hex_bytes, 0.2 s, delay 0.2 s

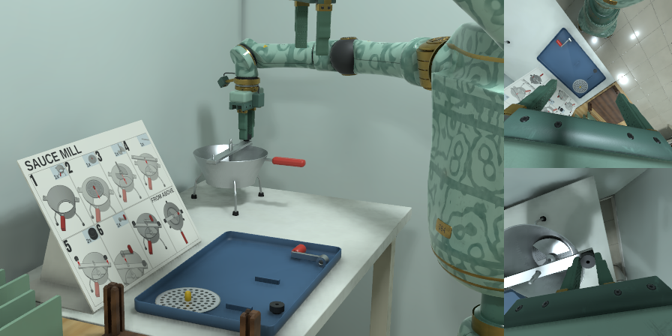R -8 451 2103, 0 100 0, 46 0 89, 26. L 105 140 1405, 0 100 0, 23 0 -97, 110. Base. Camera 612, 0 25 97, 100 -1 0

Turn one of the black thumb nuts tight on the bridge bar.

80580280080A7FAD53FF0800800800800800800000800800800
